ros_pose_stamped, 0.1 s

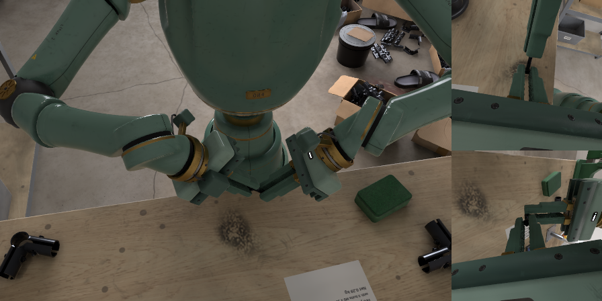R 453 -89 160, -1 70 -71, -22 69 69, 9. L 453 -54 135, 1 -75 -66, -100 -1 -1, 8. Camera 832 -185 759, -61 10 -79, 16 99 -1
right_pose: {position: {x: 0.4530, y: -0.0885, z: 0.1599}, orientation: {x: -0.102, y: 0.920, z: 0.377, w: 0.039}}
right_gripper: {position: 0.0092}
left_pose: {position: {x: 0.4532, y: -0.0539, z: 0.1355}, orientation: {x: 0.645, y: -0.643, z: 0.297, w: 0.288}}
left_gripper: {position: 0.0083}

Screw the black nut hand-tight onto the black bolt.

right_pose: {position: {x: 0.4531, y: -0.0885, z: 0.1599}, orientation: {x: 0.133, y: 0.916, z: 0.375, w: -0.055}}
right_gripper: {position: 0.0002}
left_pose: {position: {x: 0.4531, y: -0.0542, z: 0.1357}, orientation: {x: 0.645, y: -0.643, z: 0.297, w: 0.288}}
left_gripper: {position: 0.0005}
